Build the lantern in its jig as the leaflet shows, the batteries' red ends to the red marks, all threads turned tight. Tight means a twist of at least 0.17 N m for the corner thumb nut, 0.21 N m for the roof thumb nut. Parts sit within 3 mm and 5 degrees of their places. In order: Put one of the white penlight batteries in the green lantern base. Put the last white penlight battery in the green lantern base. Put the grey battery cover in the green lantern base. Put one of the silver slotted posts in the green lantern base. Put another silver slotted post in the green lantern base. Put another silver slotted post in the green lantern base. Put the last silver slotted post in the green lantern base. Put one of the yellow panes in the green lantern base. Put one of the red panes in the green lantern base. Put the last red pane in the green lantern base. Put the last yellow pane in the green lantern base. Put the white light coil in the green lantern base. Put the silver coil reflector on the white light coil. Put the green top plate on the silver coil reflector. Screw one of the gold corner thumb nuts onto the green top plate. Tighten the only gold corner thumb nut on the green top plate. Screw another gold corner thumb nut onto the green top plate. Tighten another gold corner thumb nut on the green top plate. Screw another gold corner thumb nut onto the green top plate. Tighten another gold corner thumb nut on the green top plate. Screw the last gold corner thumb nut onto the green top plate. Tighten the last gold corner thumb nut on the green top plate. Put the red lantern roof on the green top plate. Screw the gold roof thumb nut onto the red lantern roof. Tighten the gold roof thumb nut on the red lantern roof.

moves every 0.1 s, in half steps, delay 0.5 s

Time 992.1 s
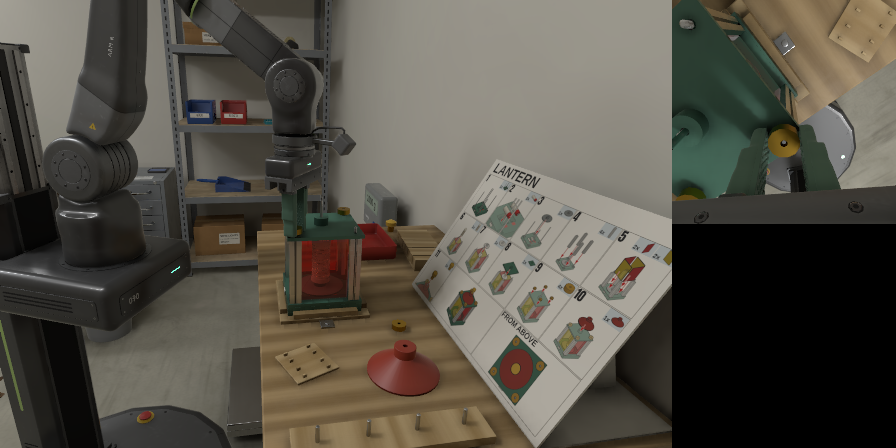C519 R486561420500600500453500412024e424439445

R500500500500610500500
R500500500500610500500
R500500500500610500500
R500500500500610500500
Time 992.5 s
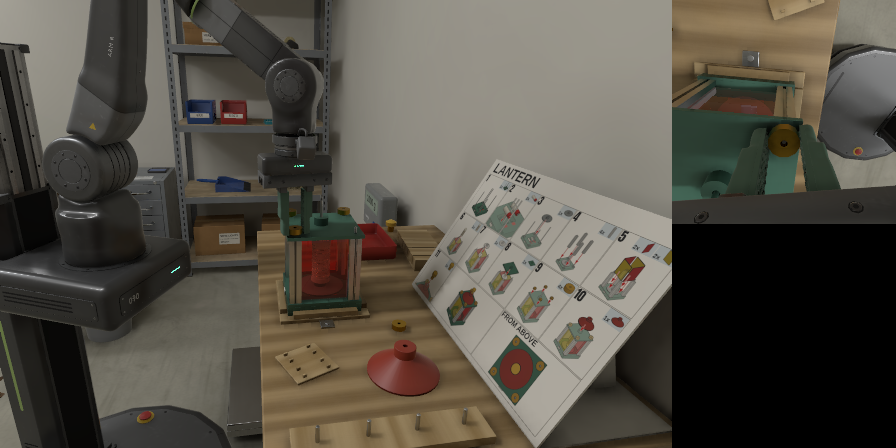C519 R486561420500600500403500475024e424439445

R500500500500610500500
R500500500500602500510
R500500500500564500508
hold
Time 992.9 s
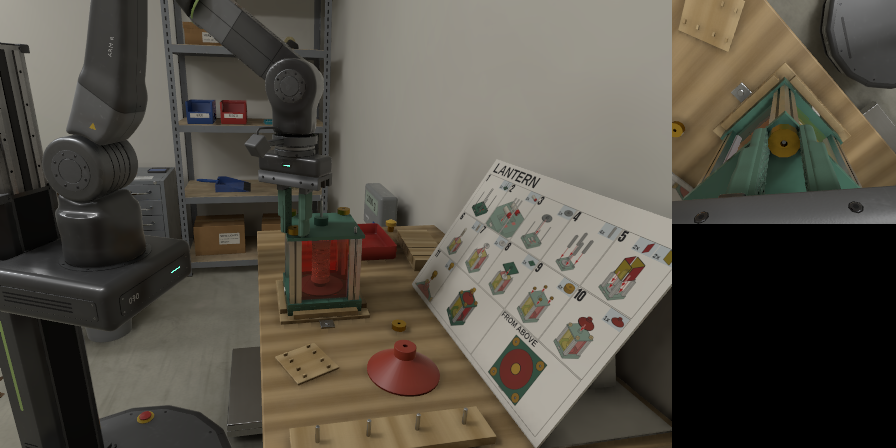C519 R486561420500600500416500555024e424439445

R500500500500504500500
hold
hold
hold
